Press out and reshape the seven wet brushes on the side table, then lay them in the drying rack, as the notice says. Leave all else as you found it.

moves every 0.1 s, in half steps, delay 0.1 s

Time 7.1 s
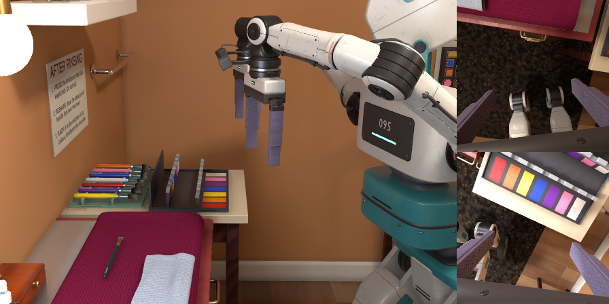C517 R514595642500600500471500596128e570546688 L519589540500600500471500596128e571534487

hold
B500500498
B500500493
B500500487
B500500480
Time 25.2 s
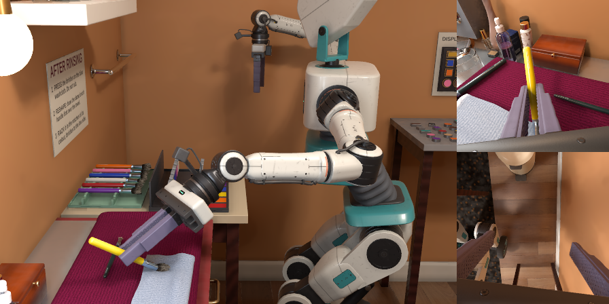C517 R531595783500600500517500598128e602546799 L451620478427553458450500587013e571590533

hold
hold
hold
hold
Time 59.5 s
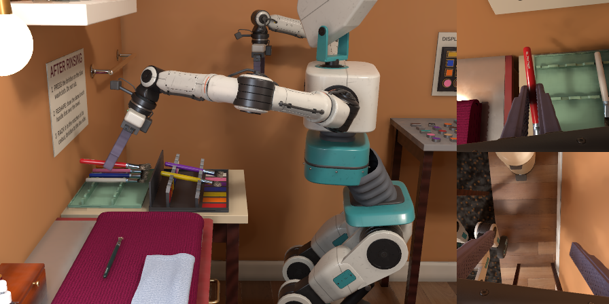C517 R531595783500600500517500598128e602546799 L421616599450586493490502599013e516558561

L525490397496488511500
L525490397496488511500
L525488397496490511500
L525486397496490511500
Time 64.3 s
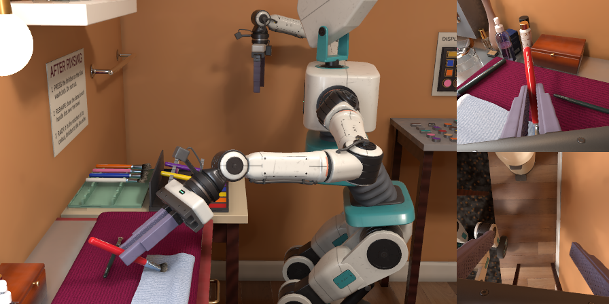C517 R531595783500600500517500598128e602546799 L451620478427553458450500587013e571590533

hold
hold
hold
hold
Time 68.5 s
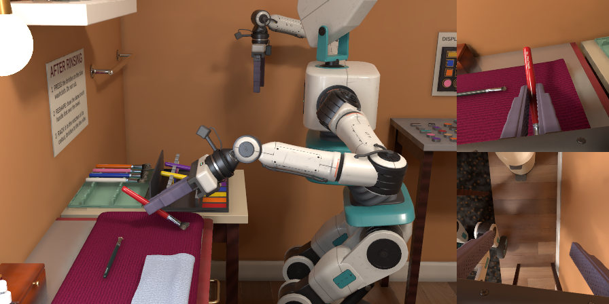C517 R531594783500600500517500598128e602546799 L453622544416554500500500600013e584595534

L436498500
L436500500
L436500500
L435500498
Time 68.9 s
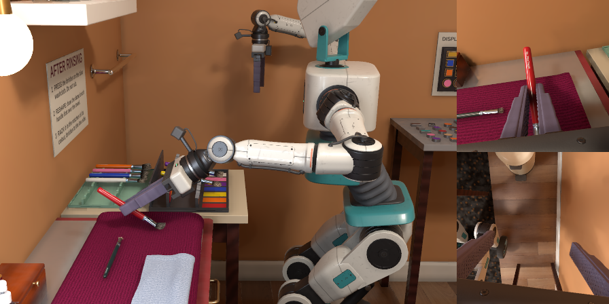C517 R531595783500600500517500598128e602546799 L439623544416554500500500600013e570586532

L436498500
L438498501
L446492499
L458484500
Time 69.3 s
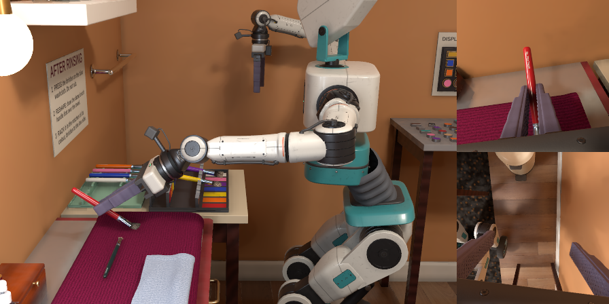C517 R531595783500600500517500598128e602546799 L424623544416554500500500600013e555579534

L471466501
L482450500
L490454498
L494468501
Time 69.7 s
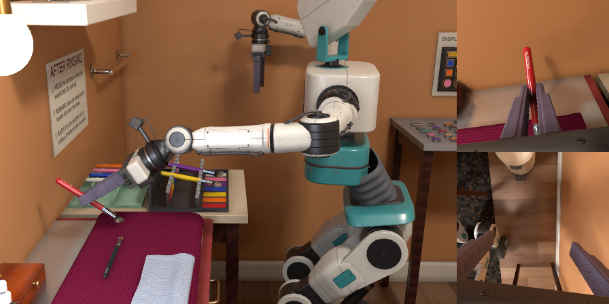C517 R531595783500600500517500598128e602546799 L417616544416554500500500600013e549575536

L497484499
hold
L500498500501500502500
L500500500
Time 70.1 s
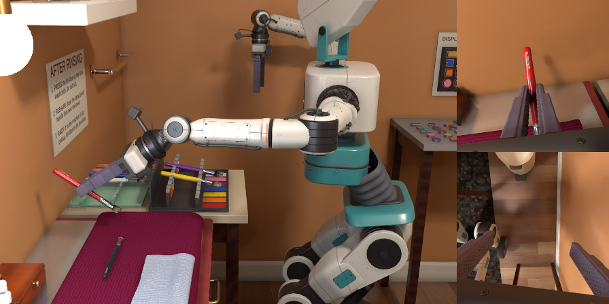C517 R531595783500600500517500598128e602546799 L416611544416554500500500600013e548575536

hold
L504500503
L515496517500500496500
L528492535500500491500
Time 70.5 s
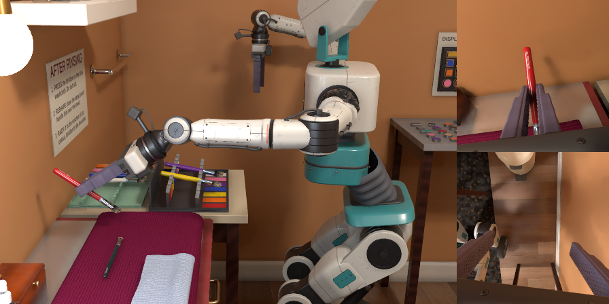C517 R531595783500600500517500598128e602546799 L416611544415553500500500600013e548575536

L547486555500500487500
L562484572498500483500
L568486580499500480500
L569488582501500479500
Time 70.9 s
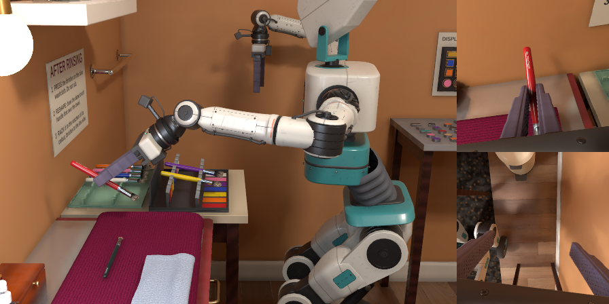C517 R531595783500600500517500598128e602546799 L426609556421561500500500600013e552576535

L571494581501502479500
L571500583499502480500
L570508584499500480500
L570512584501500479500
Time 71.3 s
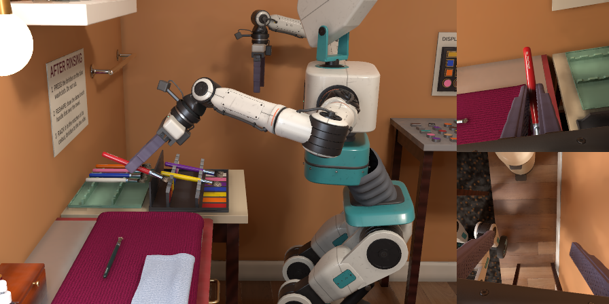C517 R531595783500600500517500598128e602546799 L442607574430571500500500600013e551575535

L571516583501502479500e477476511
L571520583501502479500e473470513
L568528576500500482500
L563540565500500487500
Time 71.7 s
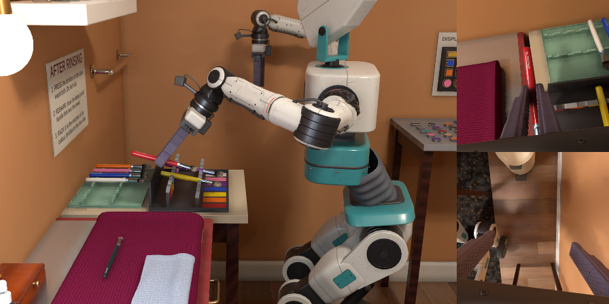C517 R531595783500600500517500598128e602546799 L457610592441580500500500600013e547570537

L550548544501502493500
L536550525
L523542511503500501500
L511530504501500502500
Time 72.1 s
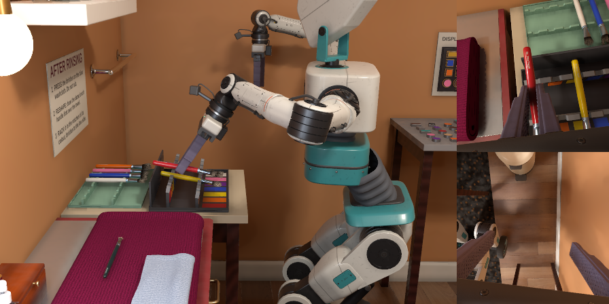C517 R531595783500600500517500598128e602546799 L469620602445584500500500600013e544569538

L505516502
hold
hold
hold
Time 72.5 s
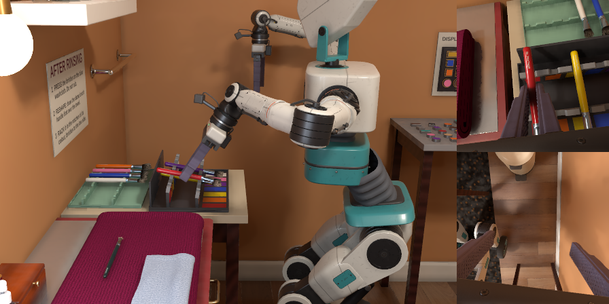C517 R531595783500600500517500598128e602546799 L470624603445583500500500600013e545571538

L500516500
L500534500
L500536500
L500530500
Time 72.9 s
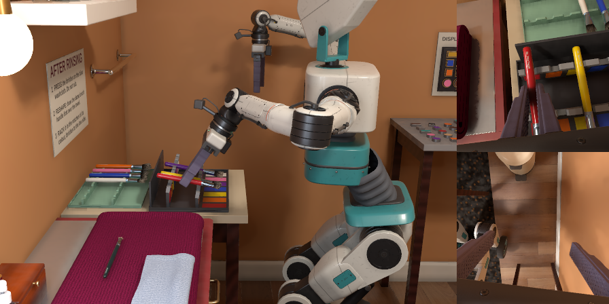C517 R531595783500600500517500598128e602546799 L470629603445583500500500600013e545572538

L500526500
L501520502500500500520
L500510500
L500502500
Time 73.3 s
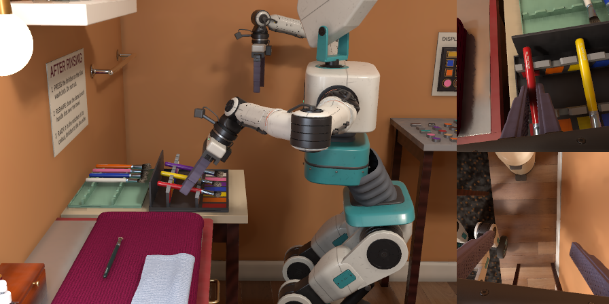C517 R531595783500600500517500598128e602546799 L470634603445583500500500600013e545573538

hold
hold
hold
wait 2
L496478500
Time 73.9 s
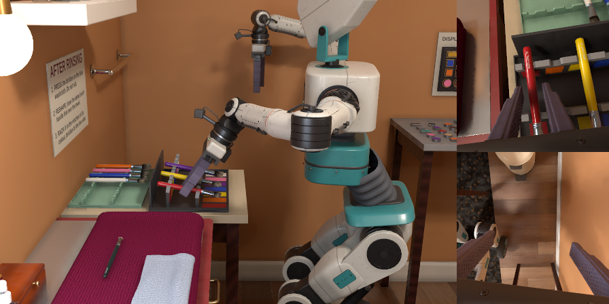C517 R531595783500600500517500598128e602546799 L470634603445583500500500600033e545573538

L492454502
L485436505501500497500e488472508
L476428514499500494500
L459444531499500494500
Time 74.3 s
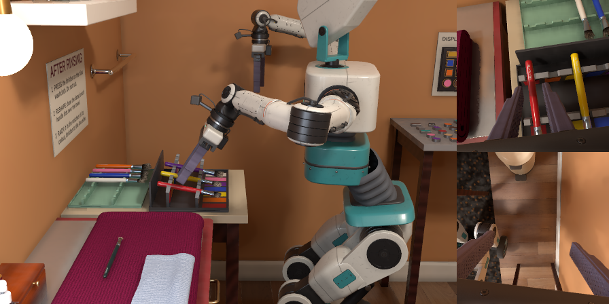C517 R531594783500600500517500598128e602546799 L468623604446584500500500600033e543570538

L448470548499500494500
L437492562499500494500
L428502572500500496500
L427506575501500493500e425466579
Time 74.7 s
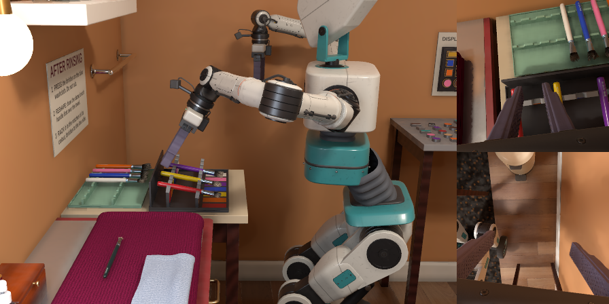C517 R531595783500600501517500598128e602546799 L455617615451587500500500600033e529560549

L427508575501500493500e432472584
L425508574500500496500
L423512571500502496500
L421518558502502495500
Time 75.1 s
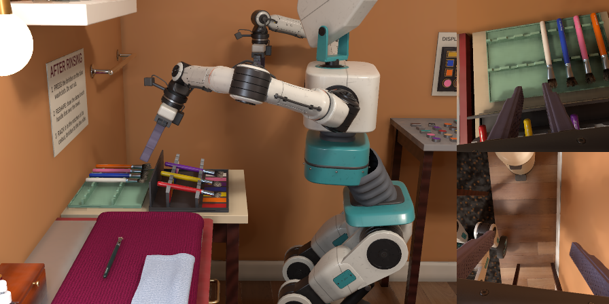C517 R531595783500600501517500598128e602546799 L438619632456590500500501600033e513554568

L420528545502500495500
L428534526500500496500
L441532511499500498500
L456524501500500500500
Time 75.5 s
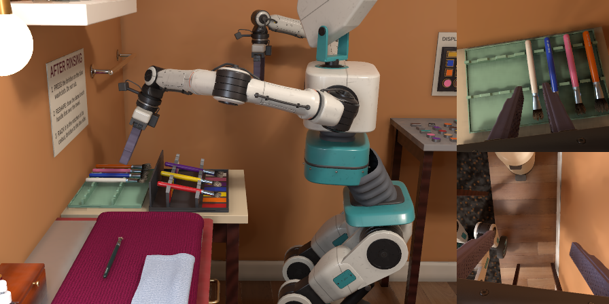C517 R531595783500600501517500598128e602546799 L422625641461592500500500600033e502558586

L470518499
L485510496
L495502498
hold
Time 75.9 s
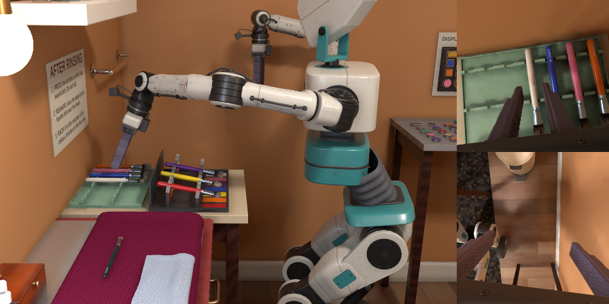C517 R531595783500600500517500598128e602546799 L417628641461592500500500600033e500561591

L499502498500500500500
hold
L500504500
L496520500
L491540500
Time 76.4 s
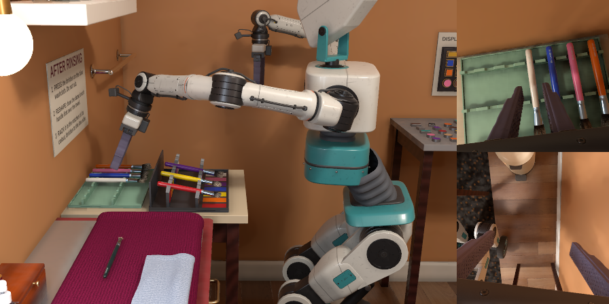C517 R531595783500600500517500598128e602546799 L417628641461592500500500600033e500562591

L487548500
L487546500
L487538500
L489528501
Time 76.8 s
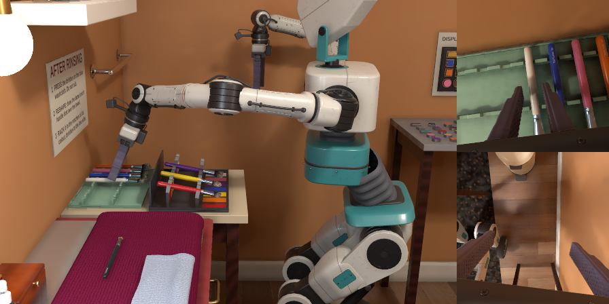C517 R531595783500600500517500598128e602546799 L414638641461592500500500600033e498567593

L494512501
hold
hold
L500500500500500500467
hold
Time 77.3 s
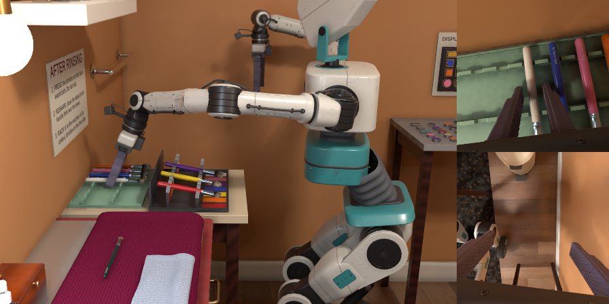C517 R531595783500600500517500598128e602546799 L413642641461592500500500600033e498569595

hold
hold
hold
hold
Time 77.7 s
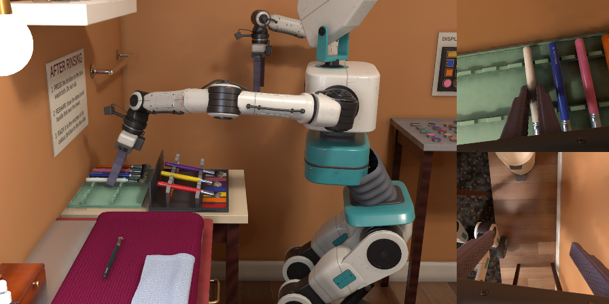C517 R531595783500600500517500598128e602546799 L413642641461592500500500600013e498569595

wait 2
L500478500
L499452498
L501426493500498500500
L505414482
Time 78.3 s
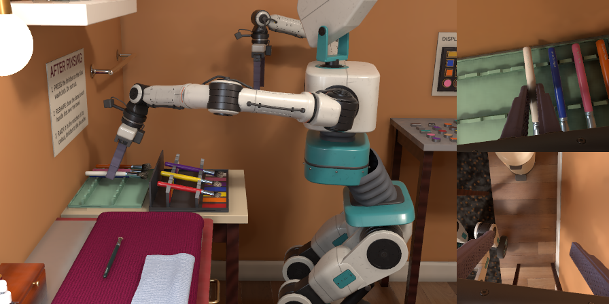C517 R531595783500600500517500598128e602546799 L413635641461592500500500600013e498567594

L509422460500496504500e517454465
L514440438499494507500
L519462415497492508500
L524480402495492509500
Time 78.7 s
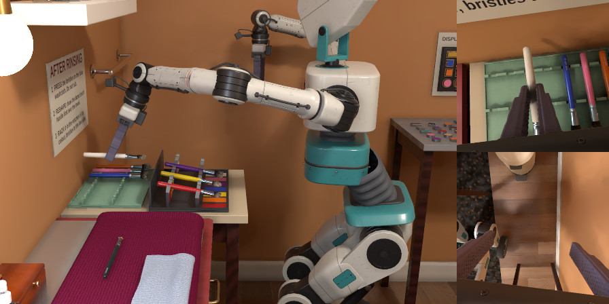C517 R531595783500600500517500598128e602546799 L415619630457590498496500600013e502558586

L524488397496492511500
L524488397498490510500
L524490397497490508500
L525490397495490509500
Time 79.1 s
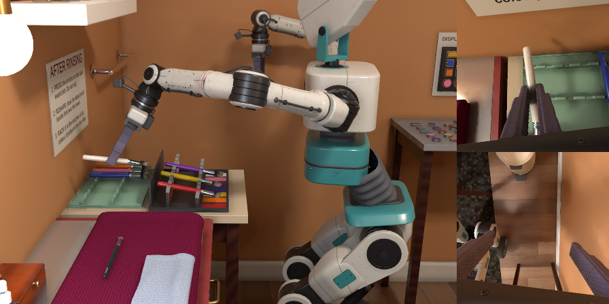C517 R531595783500600500517500598128e602546799 L421616607450586493489502599013e512557567

L525490397496490511500
L524490397496490511500
L523488396496490511500
L525488395496490511500e563522447
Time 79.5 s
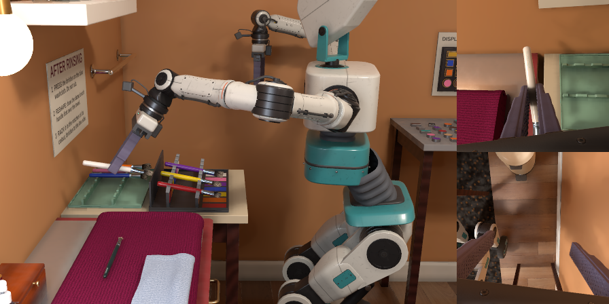C517 R531595783500600500517500598128e602546799 L426613584443581487482504598013e525561552

L525488397496490511500e562522454
L524490397496490511500
L524490397498490510500
L524488397498490510500
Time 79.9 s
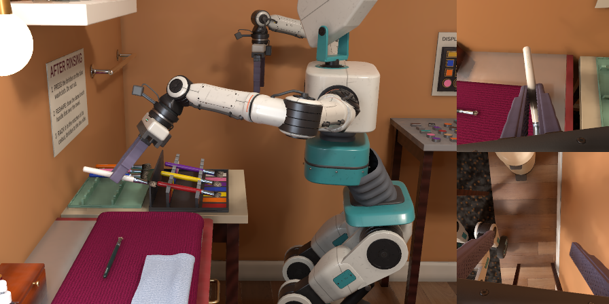C517 R531595783500600500517500598128e602546799 L432611560438576481474504597013e539567541

L525488397496490511500
L525488397494490512500
L525488395496490511500
L523488396496490511500
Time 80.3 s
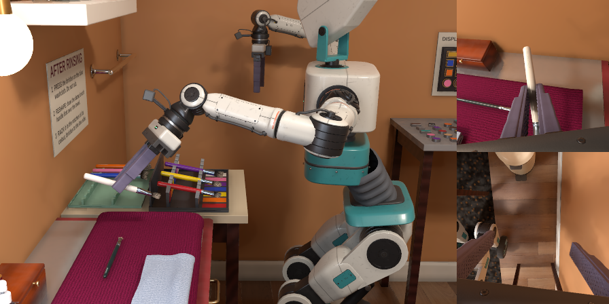C517 R531595783500600500517500598128e602546799 L438608537433570474467504594013e552575535

L524488397496490511500
L525488397496490511500
L527488396496490511500e537534498
L525488397497490512500
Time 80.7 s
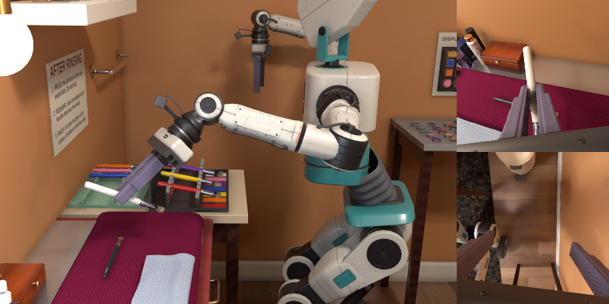C517 R531595783500600500517500598128e602546799 L444605514430564468460503592013e562582533

L525488399497490512500
L526488398496490511500
L524490406496492511500
L521496419497492508500
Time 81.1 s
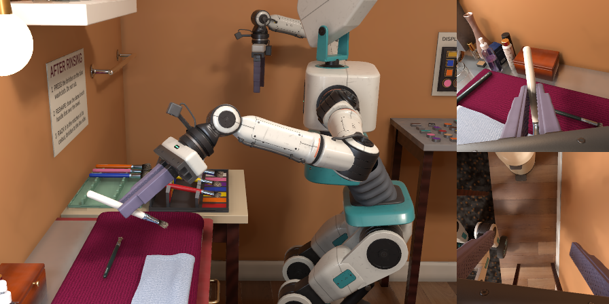C517 R531595783500600500517500598128e602546799 L449603491427557462454501589013e568587533

L515510439496494506500e507512501
L510530462497496504500e510516502
L506546479499496503500
L501554493
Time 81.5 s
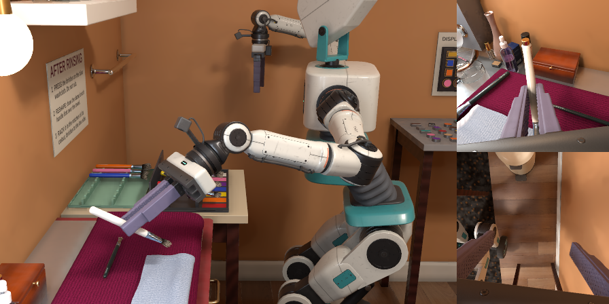C517 R531595783500600500517500598128e602546799 L452607479426553458451500587013e570589533

L497550499
L495540498
L495532498
L495524498
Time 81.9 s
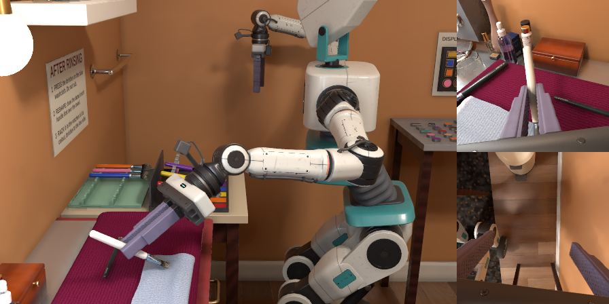C517 R531595783500600500517500598128e602546799 L452617479427553458450500587013e571590533

L497514499
hold
hold
hold
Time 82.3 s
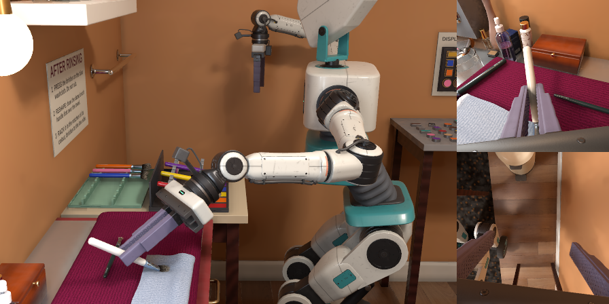C517 R531595783500600500517500598128e602546799 L451620478427553458450500587013e571589533

hold
hold
hold
hold
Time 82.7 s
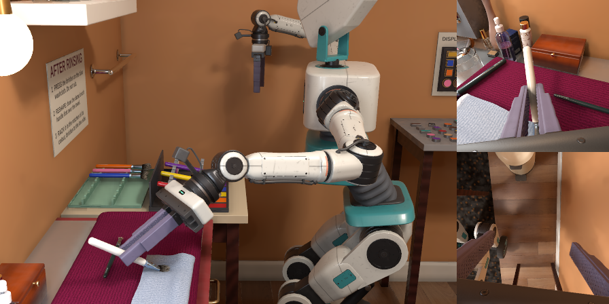C517 R531595783500600500517500598128e602546799 L451620478427553458450500587013e571589533

hold
hold
hold
hold
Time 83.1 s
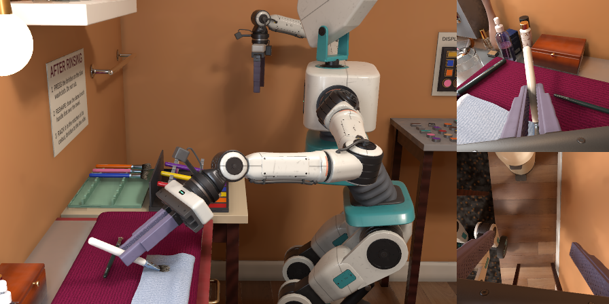C517 R531595783500600500517500598128e602546799 L451620478427553458450500587013e571589533

hold
hold
hold
hold
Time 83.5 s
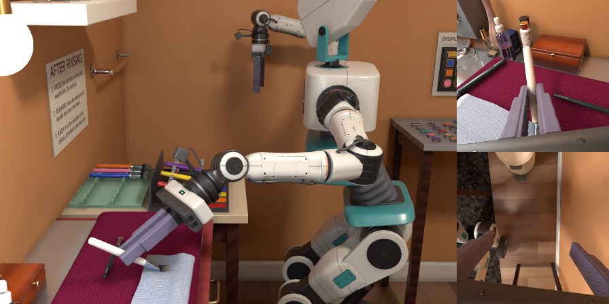C517 R531595783500600500517500598128e602546799 L451620478427553458450500587013e571589533

hold
hold
hold
hold
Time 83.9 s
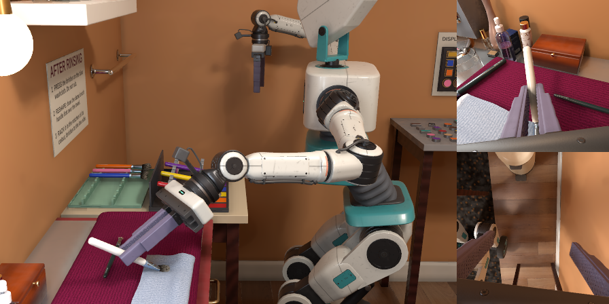C517 R531595783500600500517500598128e602546799 L451620478427553458450500587013e571589533

hold
hold
hold
hold
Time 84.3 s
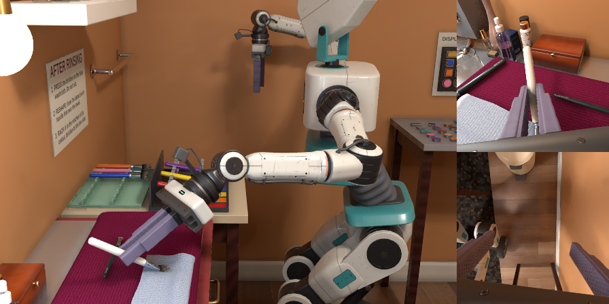C517 R531595783500600500517500598128e602546799 L451620478427553458450500587013e571589533

hold
hold
hold
hold
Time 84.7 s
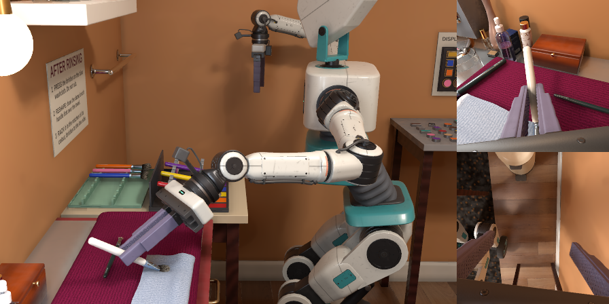C517 R531595783500600500517500598128e602546799 L451620478427553458450500587013e571589533

hold
hold
hold
hold
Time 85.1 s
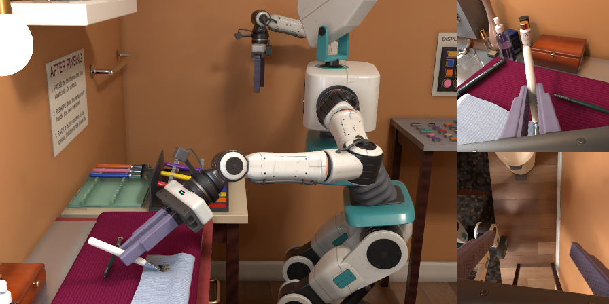C517 R531595783500600500517500598128e602546799 L451620478427553458450500587013e571589533

hold
hold
hold
hold
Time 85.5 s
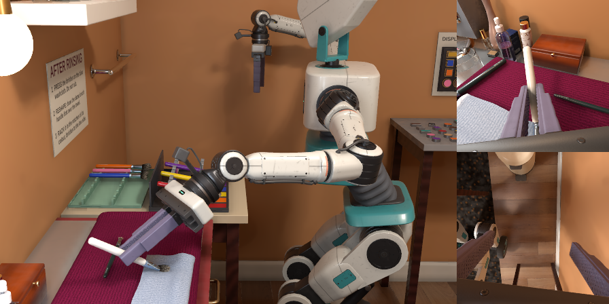C517 R531595783500600500517500598128e602546799 L451620478427553458450500587013e571589533

hold
hold
hold
hold
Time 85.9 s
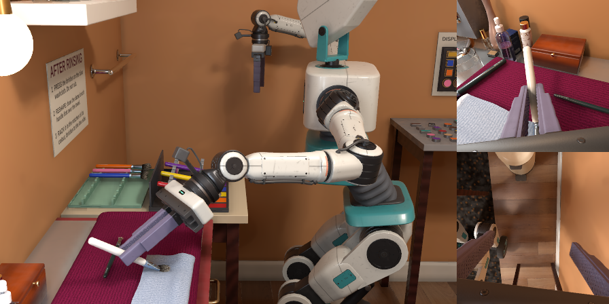C517 R531595783500600500517500598128e602546799 L451620478427553458450500587013e571589533

hold
hold
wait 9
L500478500e498504501
L500456500e494504501
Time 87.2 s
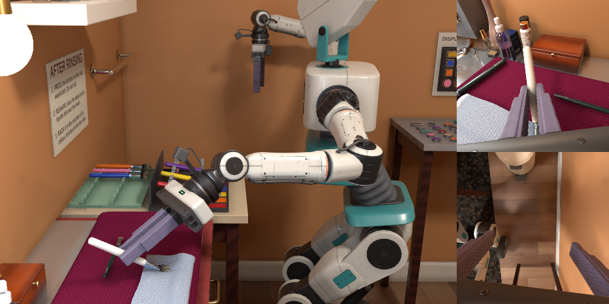C517 R531595783500600500517500598128e602546799 L451620478427553458450500587013e571589533

L501446506500502500500
L502450517500504500500
L507470541500510500500
L512490570500516500500
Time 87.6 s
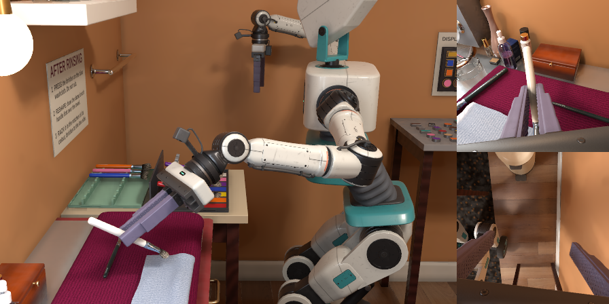C517 R531595783500600500517500598128e602546799 L451609480426553459452500588013e570590533

L515502591500520500500e538530506
L516506606500524500500e542534509
L516508612500528500500e537528509
L518510611502528499500e536526509
